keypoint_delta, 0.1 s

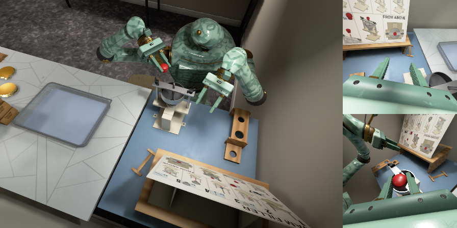R -3 538 565, 61 45 -65, -73 -2 -69, 34. L 165 570 391, -47 65 -60, -79 0 62, 56. Base. Camera 875, 4 85 52, 100 -5 0

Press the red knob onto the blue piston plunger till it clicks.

R500500500494499493508499506 L500500500 B500500500
